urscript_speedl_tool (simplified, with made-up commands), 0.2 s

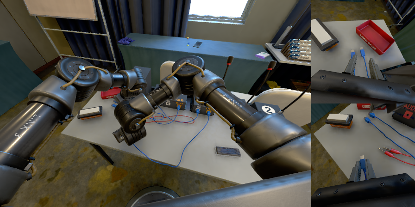R -166 542 308, -42 77 48, 76 0 65, 15. L -230 541 530, -54 73 43, 63 0 78, 36. Base. Head -9 48. Camera 610, 0 74 67, 100 0 0

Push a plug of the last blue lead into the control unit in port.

right: speedl(in_tool([-0.071, 0.214, -0.058, -0.20, 0.00, 0.24]), a=5)
right: rq_move(255)
left: speedl(in_tool([-0.004, -0.001, 0.007, 0.00, 0.00, 0.00]), a=5)
left: rq_move(172)
set_base([0.000, 0.000, 0.00])
set_head([0.00, 0.00])
